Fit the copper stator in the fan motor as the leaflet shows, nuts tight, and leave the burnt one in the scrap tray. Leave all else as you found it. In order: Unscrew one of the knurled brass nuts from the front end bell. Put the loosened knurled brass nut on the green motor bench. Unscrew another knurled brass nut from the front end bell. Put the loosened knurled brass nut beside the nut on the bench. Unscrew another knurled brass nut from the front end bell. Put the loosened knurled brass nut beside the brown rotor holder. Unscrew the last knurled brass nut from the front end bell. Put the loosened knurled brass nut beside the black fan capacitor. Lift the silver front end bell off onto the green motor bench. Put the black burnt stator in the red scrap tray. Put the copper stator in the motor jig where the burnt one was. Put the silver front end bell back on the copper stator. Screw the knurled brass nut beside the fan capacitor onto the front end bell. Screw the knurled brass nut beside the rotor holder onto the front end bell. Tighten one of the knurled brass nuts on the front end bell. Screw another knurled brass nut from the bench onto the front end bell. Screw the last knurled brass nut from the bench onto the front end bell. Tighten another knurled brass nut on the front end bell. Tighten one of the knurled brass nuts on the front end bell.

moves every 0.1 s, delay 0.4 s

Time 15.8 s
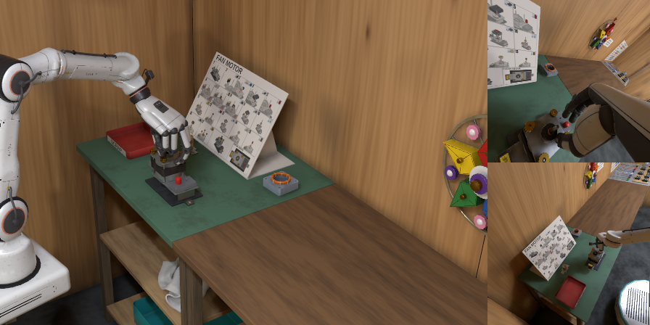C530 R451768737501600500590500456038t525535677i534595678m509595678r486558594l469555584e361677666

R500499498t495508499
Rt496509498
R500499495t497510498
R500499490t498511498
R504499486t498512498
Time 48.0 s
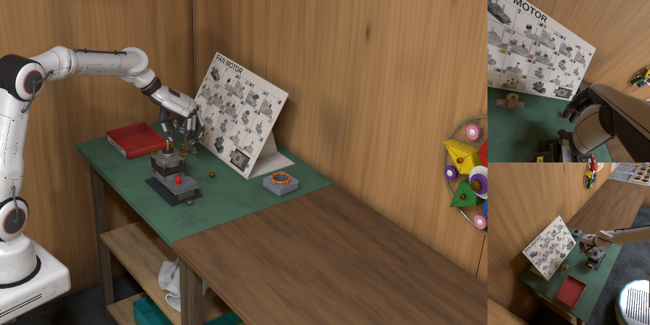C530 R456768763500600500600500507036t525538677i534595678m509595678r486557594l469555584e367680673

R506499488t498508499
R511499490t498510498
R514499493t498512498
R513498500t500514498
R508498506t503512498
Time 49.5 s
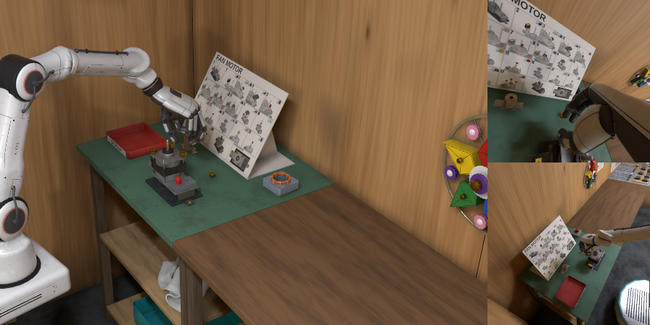C530 R457768763500600500600500506030t525544675i534595678m509595678r486557594l469555584e367680674

R505500487t497502500
R507500488t498505500
R510499491t499507499
R512499495t501509499
R511499500t503508499
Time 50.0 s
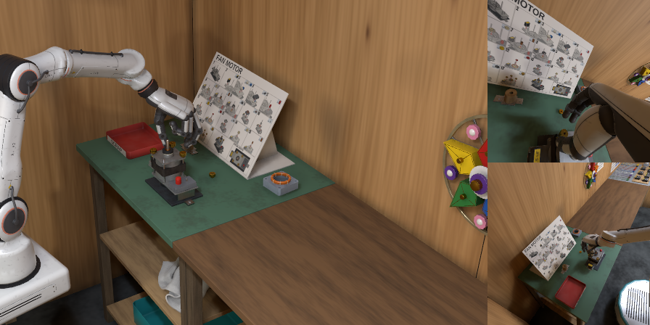C530 R455768759500600500600500506044t521530677i534595678m509595678r486557594l469555584e365678670

R507499506t504507499
R500499510
R496499512t504502500
R494499513t507498501
R491499513t509493502
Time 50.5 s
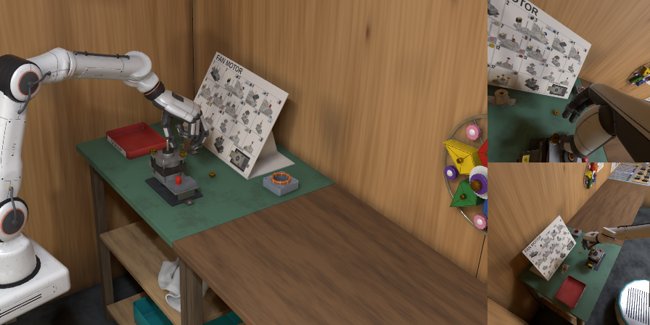C530 R461768756500600500600500507035t518538676i534595678m509595678r486557594l469555584e366678670

R487500508t504489502
R486501504t501487503
R488500498t497489502
R493499493t497495501
R499499489t497501499
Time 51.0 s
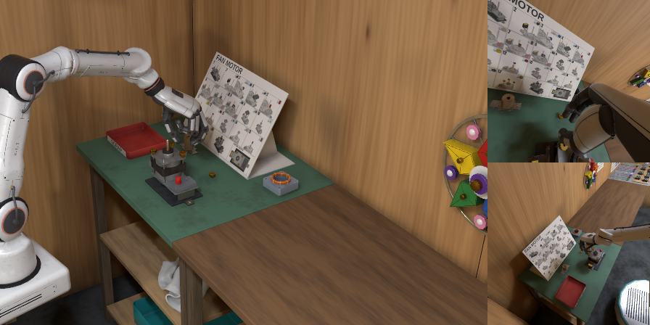C530 R459768762500600500600500507027t526547675i534595678m509595678r486557594l469555584e367680673

R499498489t497503499
R489499491500500498500t497505499
R483499495500500496500t497506499
R487499498
Rt500501500
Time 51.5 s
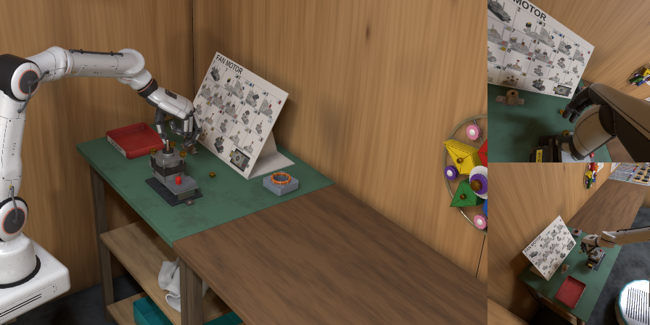C530 R455768760500600500600500506041t524533677i534595678m509595678r486557594l469555584e365679671

Rt501499500
hold
Rt501503500i500495499m500497500
Rt500504500i500494499m500495500
Rt500504500i500495500
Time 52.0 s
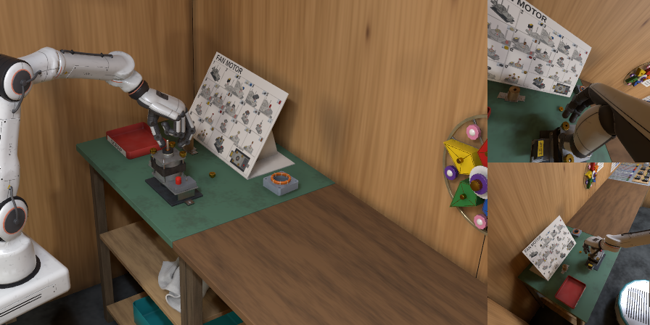C530 R450768759504600500600496506035t520539676i534595678m509595678r486557594l469555584e361677668

Rt500504500i500496500m500495500
Ri500496500m500495500
Rt500503500i500495500m500495500
Rt500503500i500496500m500495500
Rt500504500i500496500m500495500
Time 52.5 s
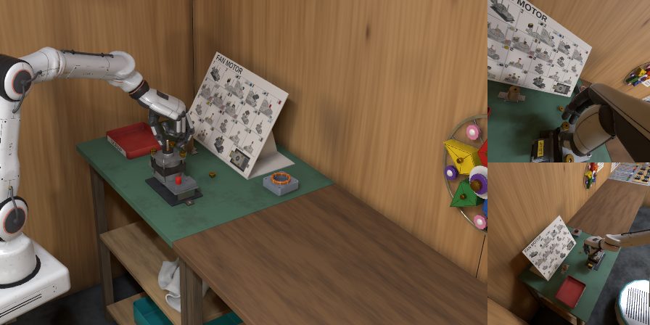C530 R450768759504600500600496506027t521542676i534589678m509591678r486557594l469555584e362677668

Rt500504500i500495500m500495500
Rt500504500i500501500m500495500
Rt500501499i500499499m500499499
Rt500509497i499495498m500496497r500500497l501501498
Rt501514496i498491498m500495497r500500496l501501496
